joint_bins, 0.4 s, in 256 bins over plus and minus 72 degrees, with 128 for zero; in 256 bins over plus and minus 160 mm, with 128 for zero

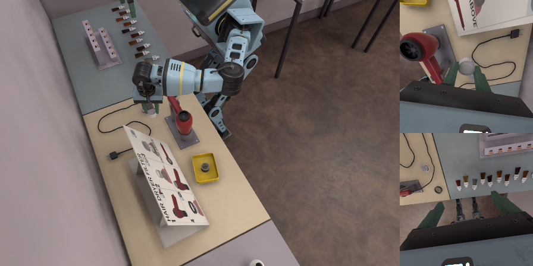R joints 155 26 -90 96 -55 102 -106, 422 -92 385, 0 0 -100, 0 -100 0, 110. L joints 135 53 -100 90 100 -94 94, 548 341 206, 0 0 -100, 85 -53 0, 36. Torso joints 394. Base. Camera 748 1063 1165, -27 -46 -84, -85 52 -1

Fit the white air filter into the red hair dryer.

128 128 128 128 128 128 128 255 140 152 129 150 131 117 125 72 128 128 128 128
